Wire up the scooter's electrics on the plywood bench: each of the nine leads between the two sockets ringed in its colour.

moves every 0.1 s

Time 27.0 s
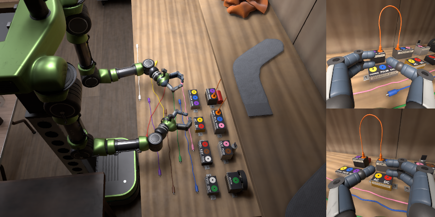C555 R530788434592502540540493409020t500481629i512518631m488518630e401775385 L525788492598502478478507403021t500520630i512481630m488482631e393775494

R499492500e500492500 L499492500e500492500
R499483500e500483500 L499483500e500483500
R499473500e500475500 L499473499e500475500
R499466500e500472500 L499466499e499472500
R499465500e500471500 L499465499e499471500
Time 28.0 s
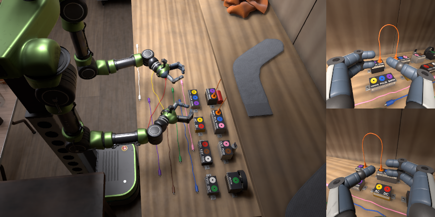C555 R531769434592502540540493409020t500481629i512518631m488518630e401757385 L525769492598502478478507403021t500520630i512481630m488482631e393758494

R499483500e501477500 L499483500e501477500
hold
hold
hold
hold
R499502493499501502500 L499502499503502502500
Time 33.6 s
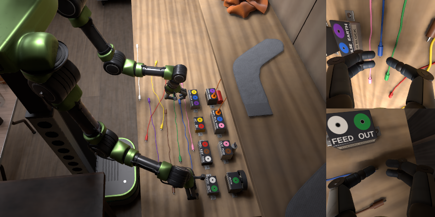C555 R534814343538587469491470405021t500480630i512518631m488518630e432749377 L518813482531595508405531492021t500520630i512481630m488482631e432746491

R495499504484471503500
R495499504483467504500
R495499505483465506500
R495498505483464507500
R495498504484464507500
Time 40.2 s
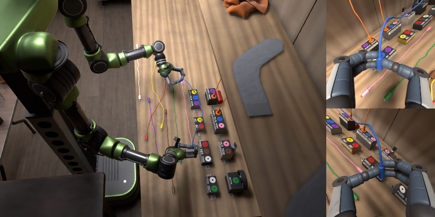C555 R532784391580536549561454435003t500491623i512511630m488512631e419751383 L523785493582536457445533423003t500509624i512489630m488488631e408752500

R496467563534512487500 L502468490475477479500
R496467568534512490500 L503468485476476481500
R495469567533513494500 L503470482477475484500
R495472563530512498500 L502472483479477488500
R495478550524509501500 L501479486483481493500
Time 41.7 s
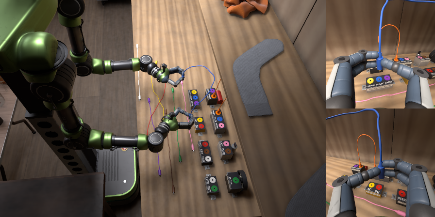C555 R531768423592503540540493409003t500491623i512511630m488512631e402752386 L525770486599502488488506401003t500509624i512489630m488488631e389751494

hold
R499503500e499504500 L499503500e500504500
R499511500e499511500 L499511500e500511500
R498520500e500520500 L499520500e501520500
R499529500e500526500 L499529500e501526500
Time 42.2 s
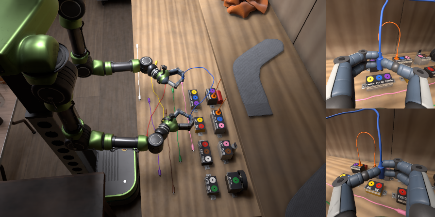C555 R531772423592503540540493409003t500491623i512511630m488512631e402754386 L525774486599502488488506401003t500509624i512489630m488488631e389754494

R499534500e501529500 L499534500e502529500
R499533500e501529500 L499533500e501529500
R499530500e500529500 L499530500e501529500
R499527500e500529500 L499527500e500529500
R499526500e499529500 L499526500e500529500
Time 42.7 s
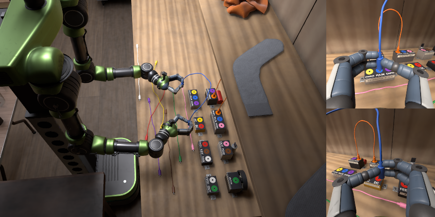C555 R531784424592503540540493409003t500491623i512511630m488512631e402765386 L525786486599502488488506401003t500509624i512489630m488488631e389765494

R499521500e499529500 L499521500e499529500
R499513500
L499506500
hold
hold
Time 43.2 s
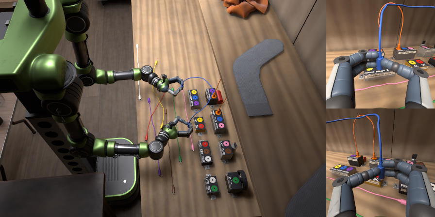C555 R531788424592503540540493409003t500491623i512511630m488512631e402773386 L525791486599502488488507401003t500509624i512489630m488488631e389772494

hold
hold
hold
R504501502 L502501499
R511502505 L504502499
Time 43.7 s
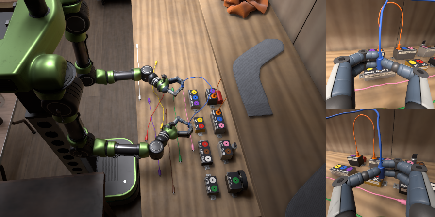C555 R532789424592503540540493409003t500491623i512511630m488512631e402773386 L526791486599502488488506401003t500509624i512489630m488488631e389772494

R523503511501500499500 L510505499
R534504516 L515508498
R543506520 L519511498
R549507522500501499500 L521512498
R551507523 L522513498
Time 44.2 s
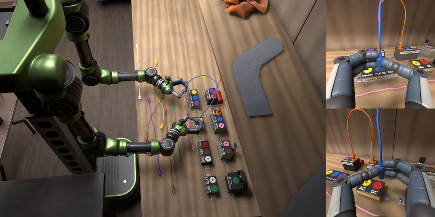C555 R547791430592501540540493409003t500491623i512511630m488512631e416773387 L532795485599502488488506401003t500509624i512489630m488488631e395773495

R552507524 L523513498
R552507524 L523513498
R552507524499500500500 L523513498
R550506523 L522512498
R546505521 L520511498
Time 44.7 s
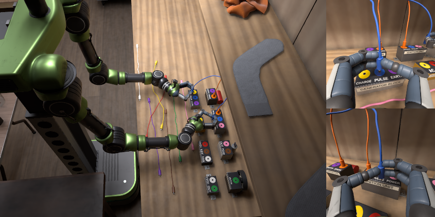C555 R567794439592501540539493408003t500491623i512511630m488512631e438768390 L542800485599502488488506401003t500509624i512489630m488488631e405773497

R537504517 L515509498
R526503512499501500500 L510506498
R514501507 L506502499
L502501499
hold
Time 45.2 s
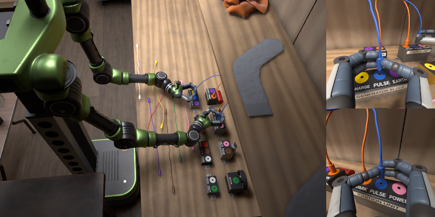C555 R576795443592501539539492408003t500491623i512511630m488512631e451763393 L545802484599502488488506401003t500509624i512489630m488488631e410772498

R500499500
hold
hold
hold
hold
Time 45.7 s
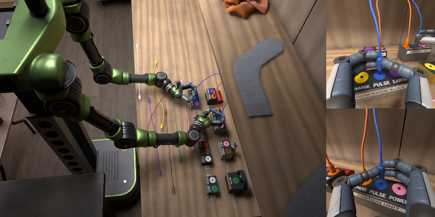C555 R576796443592501539539492408003t500491623i512511630m488512631e451763393 L545802484599502488488506401003t500509624i512489630m488488631e411772498

hold
hold
R498503500500499501500 L500503500
R498506501 L500506500499499500500
R498508501 L501508500
R499508501 L501508500
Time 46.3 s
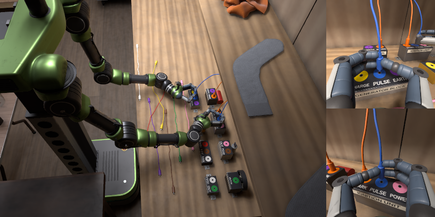C555 R576797444592502539539492408003t500491623i512511630m488512631e452763393 L546804484599502489489506401003t500509624i512489630m488488631e411772498

R499508500 L501507500
R500507500 L501507500
R499507500 L500508499
R499508500 L498509499
R497511499 L497510499
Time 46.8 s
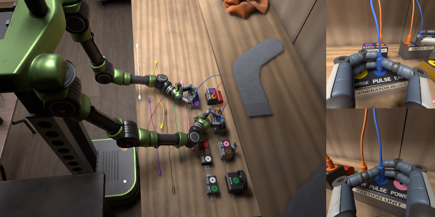C555 R576800444592502540540492408003t500491623i512511630m488512631e454761393 L546807484599502489489506401003t500509624i512489630m488488631e413772498

R496514499 L496513500
R495516498 L496515500
R495518499 L496517500
R495519498 L496518499
R495520499499500502500 L496516499
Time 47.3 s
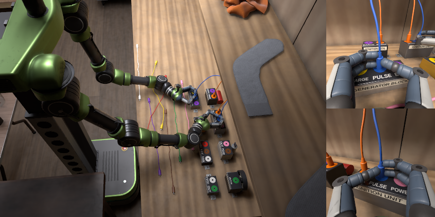C555 R576802444592501540540492409004t500491623i512511630m488513631e457760394 L546809484599500489489506401003t500508624i512488630m488487631e415772498

R495518499 L496517499
hold
hold
hold
L495516500
hold
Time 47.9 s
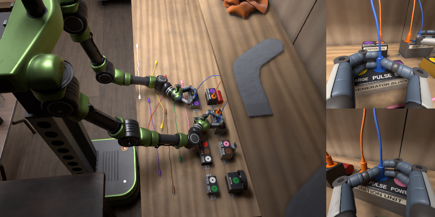C555 R576802444592501540540491409004t500491623i512511630m488513631e458759394 L546809484599500489489506401003t500508624i512488631m488487631e416772498

hold
R496511499500500502500 L497511500499500501500
R498506499500500501500 L498505500
R499502499 L499502500500500500500
R499499500500500500500m500477484 L499499500m500523484
R499499499t500513492i500484490m500483488 L499499500t500487491i500516489m500517488
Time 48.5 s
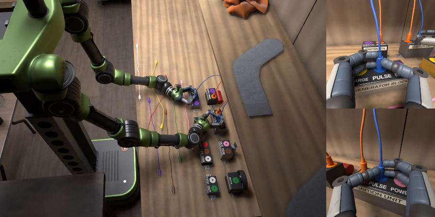C555 R576802444592501540540491409003t500491623i512511630m488512631e456761393 L546808484599501489489507401003t500508624i512488630m488487631e414772498

Rt500501501i500496496m500495495 Lt500499500i500504496m500505495
Rt500491506i500505500m500504499 L499499500t500509505i500495500m500496499
Rt500490506i500507500m500505499 Lt500510506i500494500m500495499
Rt500490505i500507500m500505499 Lt500510505i500494500m500495499
Ri500504500m500503500 Lm500497500
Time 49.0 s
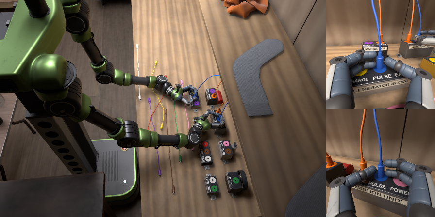C555 R576802443592501540540491409018t500482629i512517630m488517630e455761393 L546808484599501489489506401018t500518629i512483630m488483630e414772498

Rt500499500i500501500 Lt500501500i500499500m500499500
hold
hold
Rt500501500
R499499500 L499499501
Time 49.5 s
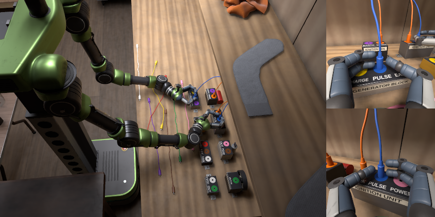C555 R576802443592501540540491409020t500481629i512518630m488518630e455761393 L546808484599500489489506401020t500519629i512482630m488482630e414772498

R499498499 L499498501
R497495499 L497496501
R495493498 L495493500
R493491497 L493492500
R491491496 L491491500
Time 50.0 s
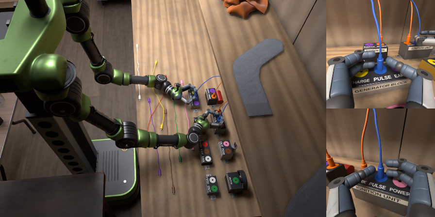C555 R575800443592501540540491409020t500481629i512518630m488518630e453762393 L545806485599501489489506401020t500519629i512482630m488482630e412772498

R486488494 L486489501
R478486491t500499500 L482485502i500499500
R468484486 L478482502
R458484482501500500500 L476481502
R449486478 L476481502
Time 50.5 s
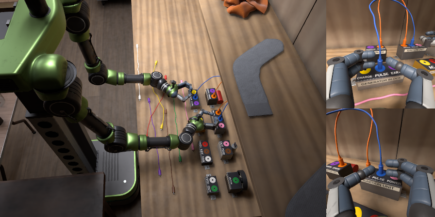C555 R565795438592502540540492409021t500480630i512518630m488518630e440768390 L538801485599501489489506401020t500519629i512481630m488482630e404773497

R444487475501500500500 L477481502500500500500
R441488474501500501500 L477482502
R440488473 L477482502500500501500
R441488474501500501500 L478483502
R444489476 L480483503500500501500
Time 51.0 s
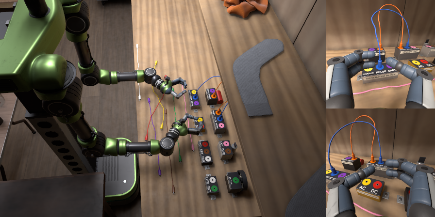C555 R542790428592503540540493409021t500480630i512518630m488518630e415773387 L529794486599502489489506401020t500519629i512481630m488482630e394773495

R455491481 L483487502
R467494486500500500500 L488490502
R481496492 L492494500
L496497500
hold
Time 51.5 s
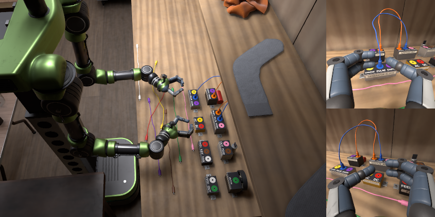C555 R532788424592503540540493409021t500480630i512518630m488518630e402773386 L526791487599502489489506401020t500519629i512481630m488482630e389772494

hold
hold
R498499500 B500496500
B500485501
B499473502
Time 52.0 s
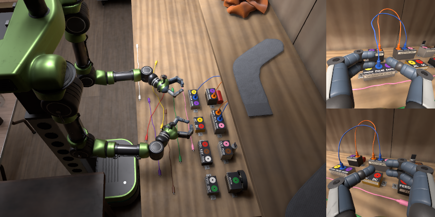C555 R532788422592503540540493409021t500480630i512518630m488518630e402773384 L525791485599502489489506401020t500519629i512481630m488482630e389772492

Lt500501500 B499471502
B499480501
hold
hold
hold
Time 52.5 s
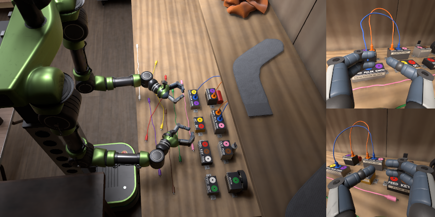C555 R532788413591503541541493409021t500480630i512518630m488518630e403773375 L526791476599502489489506401021t500520629i512481630m488482630e389772483

hold
hold
hold
hold
hold
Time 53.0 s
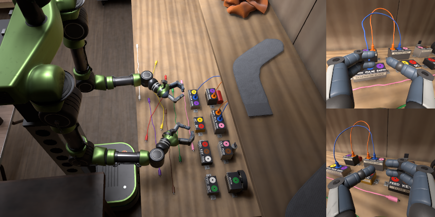C555 R532788413591503540541493409021t500480630i512518630m488518630e403773376 L526791476599502489489507401021t500520629i512481630m488482630e389772484

hold
hold
hold
hold
hold
